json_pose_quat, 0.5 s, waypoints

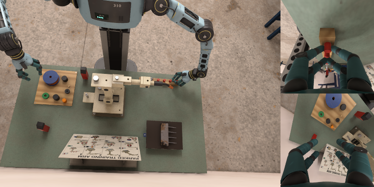R 391 -378 353, 21 15 -97, -57 82 0, 45, tips 19 -31 131, 19 30 131, -19 30 131, -19 -30 131. L 225 463 52, 0 -57 -82, 100 1 0, 12, tips 19 15 130, 19 -13 130, -19 -6 130, -19 5 131. Base. Camera 797 96 1325, -33 9 -94, -5 99 11
{"right": {"position": [0.391, -0.378, 0.353], "rotation": [0.124, -0.299, 0.945, 0.039], "gripper": 0.045, "thumb": [0.019, -0.031, 0.131], "index": [0.019, 0.030, 0.131], "middle": [-0.019, 0.030, 0.131], "ring": [-0.019, -0.030, 0.131]}, "left": {"position": [0.225, 0.463, 0.052], "rotation": [0.212, 0.672, 0.678, -0.211], "gripper": 0.012, "thumb": [0.019, 0.015, 0.130], "index": [0.019, -0.013, 0.130], "middle": [-0.019, -0.006, 0.130], "ring": [-0.019, 0.005, 0.131]}, "base": [0.000, 0.000, 0.000]}

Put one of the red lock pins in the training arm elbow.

{"right": {"thumb": [0.019, -0.030, 0.131], "index": [0.019, 0.031, 0.131], "middle": [-0.019, 0.031, 0.131], "ring": [-0.019, -0.031, 0.131]}, "left": {"position": [0.224, 0.462, 0.072], "rotation": [0.212, 0.673, 0.676, -0.212], "gripper": 0.001, "thumb": [0.019, 0.003, 0.125], "index": [0.019, 0.006, 0.121], "middle": [-0.019, 0.015, 0.119], "ring": [-0.019, -0.017, 0.118]}}
